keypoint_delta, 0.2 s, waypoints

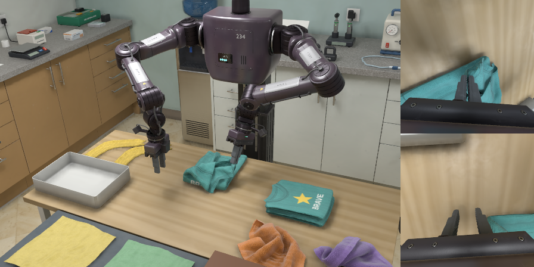R -200 889 1395, 0 100 0, 42 0 91, 32. L 85 902 1439, -30 91 -27, -67 -40 -62, 3. Base. Camera 985, -2 47 88, 100 5 0

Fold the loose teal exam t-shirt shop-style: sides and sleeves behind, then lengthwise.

R519500496504499494496499507 L501500500496498497502502502 B500500500
